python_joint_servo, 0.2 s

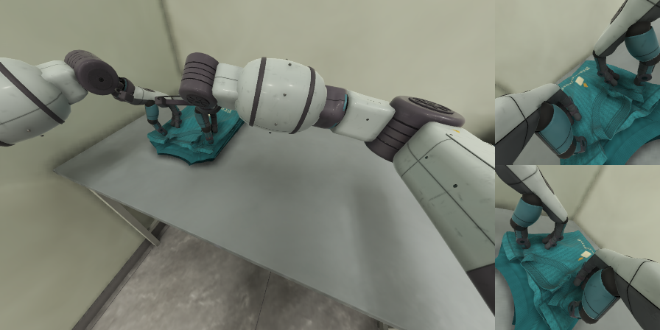R joints 119 17 -80 105 47 -89 74, 748 155 876, 4 0 -100, 99 16 4, 36, tips 21 30 153, 29 86 155, 6 86 154. L joints 116 67 -75 105 80 -57 11, 788 319 874, 4 -2 -100, -88 47 -5, 36, tips 21 -30 153, 30 -87 155, 6 -86 154. Torso joints 274. Base. Head 2 46. Camera 260 3 1223, 70 3 -72, 4 -100 0
right.servo_j([2.077, 0.298, -1.399, 1.824, 0.813, -1.557, 1.292])
right.gripper.move(0.036)
right.move_thumb(0.021, 0.030, 0.153)
right.move_index(0.029, 0.086, 0.155)
right.move_middle(0.006, 0.086, 0.154)
left.servo_j([2.017, 1.169, -1.311, 1.840, 1.394, -0.991, 0.198])
left.gripper.move(0.036)
left.move_thumb(0.021, -0.030, 0.153)
left.move_index(0.030, -0.087, 0.155)
left.move_middle(0.006, -0.086, 0.154)
torso.move(0.274)
base.move(0.000, 0.000, 0.000)
head.move(0.039, 0.800)

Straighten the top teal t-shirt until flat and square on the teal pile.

right.servo_j([2.069, 0.299, -1.403, 1.824, 0.805, -1.552, 1.293])
right.move_middle(0.006, 0.087, 0.154)
left.servo_j([2.013, 1.169, -1.313, 1.840, 1.391, -0.984, 0.199])
left.move_index(0.030, -0.086, 0.155)
